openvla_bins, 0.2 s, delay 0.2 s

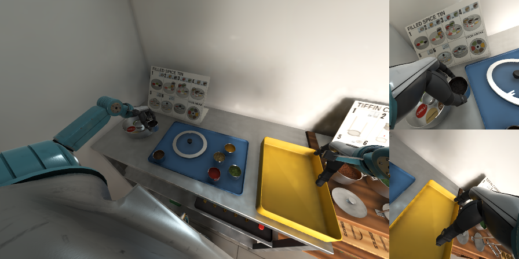R 394 117 408, 0 69 72, 54 -61 58, 96, tips 15 -12 123, 21 106 124, 4 106 125. L -225 -33 687, 34 69 64, -14 71 -69, 35, tips 16 -11 125, 15 -79 125, 6 -45 63. Base. Head 33 46. Camera 600, 0 -69 -72

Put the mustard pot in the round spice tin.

128 128 128 128 128 128 255 128 128 128 128 128 128 128 128 128 118 118 139 129 108 108 53 128 128 128 128 128 128 128 128 128 128 128 128 128 128
